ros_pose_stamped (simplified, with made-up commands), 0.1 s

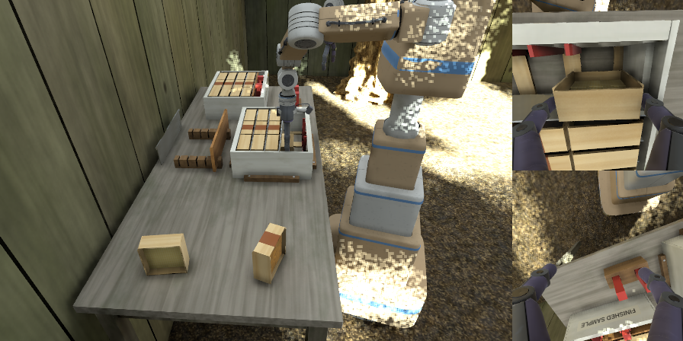R 339 -314 236, 0 0 -100, 16 99 0, 111, tips 0 -64 146, 0 64 146. L 391 210 109, -2 7 -100, -26 96 7, 108, tips 0 64 146, 0 -61 146. Base. Camera 124 1215 728, 30 -76 -58, -94 -34 -4
right_pose: {position: {x: 0.3391, y: -0.3142, z: 0.2358}, orientation: {x: 0.082, y: 0.997, z: 0.001, w: 0.001}}
right_gripper: {position: 0.1115}
right_thumb: {thumb_x: 0.0000, thumb_y: -0.0641, thumb_z: 0.1465}
right_index: {index_x: 0.0000, index_y: 0.0640, index_z: 0.1463}
left_pose: {position: {x: 0.3905, y: 0.2103, z: 0.1090}, orientation: {x: 0.131, y: -0.991, z: -0.034, w: 0.008}}
left_gripper: {position: 0.1076}
left_thumb: {thumb_x: 0.0000, thumb_y: 0.0636, thumb_z: 0.1461}
left_index: {index_x: 0.0000, index_y: -0.0606, index_z: 0.1465}
base: {forward: 0.0000, left: 0.0000, turn_left: 0.000}

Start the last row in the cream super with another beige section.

right_pose: {position: {x: 0.3392, y: -0.3144, z: 0.2357}, orientation: {x: 0.082, y: 0.997, z: 0.001, w: 0.001}}
right_gripper: {position: 0.1111}
right_thumb: {thumb_x: 0.0000, thumb_y: -0.0640, thumb_z: 0.1465}
right_index: {index_x: 0.0000, index_y: 0.0637, index_z: 0.1463}
left_pose: {position: {x: 0.3907, y: 0.2101, z: 0.1092}, orientation: {x: 0.131, y: -0.991, z: -0.034, w: 0.007}}
left_gripper: {position: 0.1123}
left_thumb: {thumb_x: 0.0000, thumb_y: 0.0653, thumb_z: 0.1461}
left_index: {index_x: 0.0000, index_y: -0.0632, index_z: 0.1465}
base: {forward: 0.0000, left: -0.0002, turn_left: 0.000}
